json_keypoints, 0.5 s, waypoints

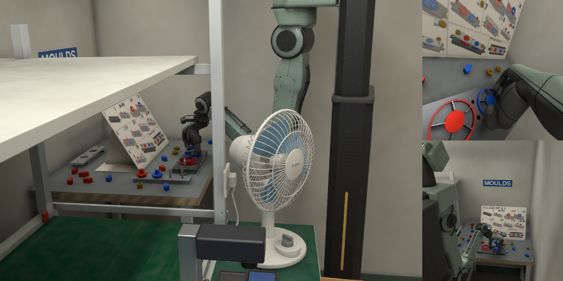R 510 -141 835, -2 -2 -100, 72 -69 0, 24, tips 22 26 129, 23 86 131, 8 52 89, -13 48 80. Base. Camera -149 1437 1371, 33 -90 -27, -94 -33 -3
{"arm": {"points": [512.2, -138.5, 955.1, 494.2, -126.0, 835.1, 526.3, -156.8, 835.3], "thumb": [22.2, 25.7, 129.0], "index": [22.6, 86.4, 130.8], "middle": [7.9, 52.1, 89.1], "ring": [-13.2, 48.4, 79.7]}, "base": [0.0, 0.0, 0.000]}

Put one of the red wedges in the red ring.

{"arm": {"points": [583.2, -76.3, 1021.2, 566.1, -64.7, 901.1, 596.5, -93.8, 901.4], "thumb": [22.3, 27.5, 128.1], "index": [22.6, 85.2, 129.9], "middle": [7.9, 52.1, 90.1], "ring": [-13.7, 48.5, 80.1]}}
